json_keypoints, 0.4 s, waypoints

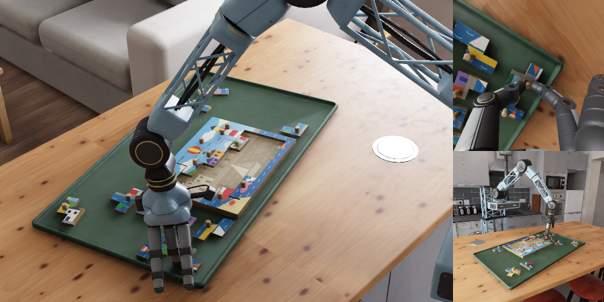R 711 139 39, -16 1 -99, -41 91 7, 9, tips 0 -18 175, 30 121 160, 0 15 178, -30 124 157. Base. Camera 73 1161 1160, 37 -73 -58, -90 -44 -3
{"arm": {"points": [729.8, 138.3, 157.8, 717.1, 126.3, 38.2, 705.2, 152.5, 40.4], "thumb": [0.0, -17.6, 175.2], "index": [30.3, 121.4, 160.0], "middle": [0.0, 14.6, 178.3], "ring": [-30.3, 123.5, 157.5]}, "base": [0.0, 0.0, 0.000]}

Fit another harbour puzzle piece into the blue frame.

{"arm": {"points": [730.2, 137.7, 168.3, 715.4, 129.8, 49.0, 707.2, 148.0, 50.5], "thumb": [0.0, -17.5, 174.7], "index": [30.3, 120.2, 161.0], "middle": [0.0, 10.5, 177.4], "ring": [-30.3, 116.0, 164.0]}, "base": [0.3, 0.0, 0.000]}
